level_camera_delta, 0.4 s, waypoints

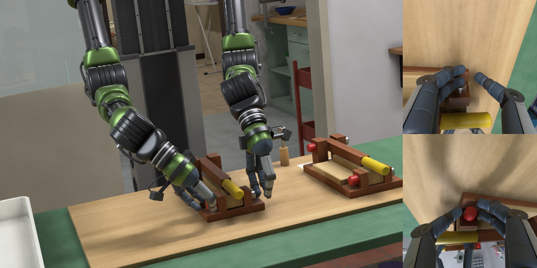R -54 531 1396, 39 85 37, -64 -4 77, 26, tips 0 -22 145, 12 21 146, -12 22 146. L 83 526 1430, 4 99 -10, 30 -10 -95, 15, tips 0 16 145, 12 -16 147, -12 -16 147. Base. Camera 586, -3 26 97, 99 12 0

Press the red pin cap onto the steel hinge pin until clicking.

R475494508507500503502t500500500i500500500m500504501 L500500500500500500499t500500500i500501499m500501499 B500500500
